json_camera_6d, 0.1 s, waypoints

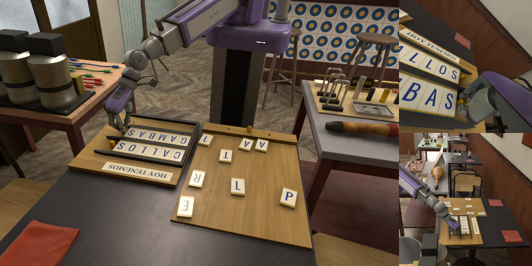R -264 -21 893, -2 82 57, -54 47 -70, 7, tips 14 37 121, 24 59 122, 6 58 122, -8 28 64, -17 31 56. Base. Camera 545, 3 -82 -57
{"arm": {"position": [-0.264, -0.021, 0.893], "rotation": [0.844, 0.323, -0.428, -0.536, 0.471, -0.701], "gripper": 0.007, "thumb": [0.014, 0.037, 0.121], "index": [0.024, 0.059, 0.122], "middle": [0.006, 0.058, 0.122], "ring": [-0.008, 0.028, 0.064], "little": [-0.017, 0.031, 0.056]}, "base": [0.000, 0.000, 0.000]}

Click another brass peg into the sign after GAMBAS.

{"arm": {"position": [-0.263, -0.016, 0.899], "rotation": [0.844, 0.327, -0.425, -0.535, 0.467, -0.704], "gripper": 0.000, "thumb": [0.018, 0.060, 0.111], "index": [0.021, 0.045, 0.118], "middle": [0.006, 0.046, 0.117], "ring": [-0.008, 0.028, 0.062], "little": [-0.016, 0.031, 0.057]}, "base": [0.000, 0.000, 0.000]}
